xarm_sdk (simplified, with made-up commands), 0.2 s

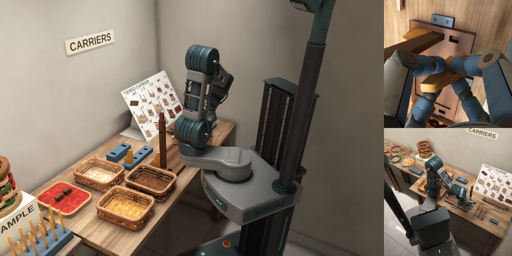R 44 -343 928, 23 -30 -93, 4 95 -30, 16, tips 0 -17 156, 17 0 156, 0 18 157, -19 0 156. Base. Camera 631 763 1646, -39 -78 -49, -90 44 2
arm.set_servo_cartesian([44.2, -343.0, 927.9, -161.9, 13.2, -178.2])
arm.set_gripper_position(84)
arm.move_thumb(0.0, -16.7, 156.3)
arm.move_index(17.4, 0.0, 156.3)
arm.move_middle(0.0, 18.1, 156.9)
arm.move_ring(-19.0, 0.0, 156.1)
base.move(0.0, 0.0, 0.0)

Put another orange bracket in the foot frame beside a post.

arm.set_servo_cartesian([47.1, -370.3, 908.4, -160.9, 18.1, -184.3])
arm.set_gripper_position(5)
arm.move_thumb(0.0, -4.1, 149.8)
arm.move_index(-2.9, 0.0, 145.2)
arm.move_middle(0.0, -3.5, 145.1)
arm.move_ring(-0.4, 0.0, 145.4)
